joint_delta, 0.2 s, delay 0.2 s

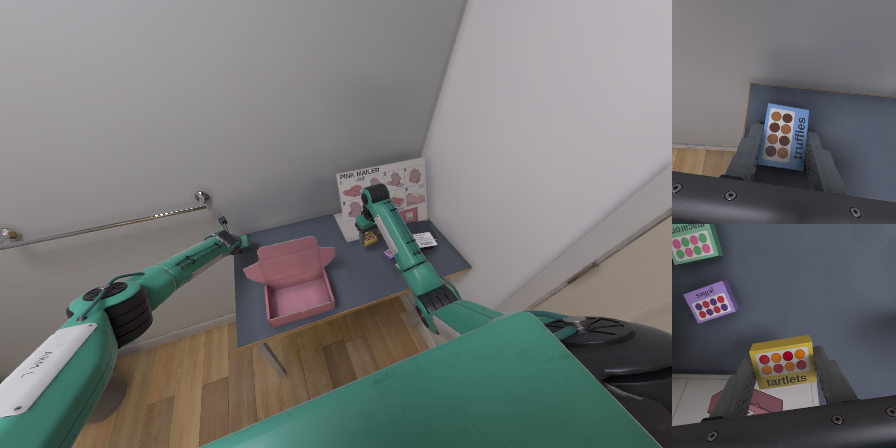R joints 29 16 -7 83 18 -109 -7, 633 -338 890, 1 -1 -100, -20 98 -1, 55. L joints 63 11 -99 36 51 -27 49, 853 158 798, 64 -6 -76, -9 -100 1, 40. Torso joints 764. Base. Camera 133 -27 1556, 66 -23 -72, -33 -94 0

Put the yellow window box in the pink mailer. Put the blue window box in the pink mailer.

R409496421678532442421499 L499499500497502501499498 B500500500
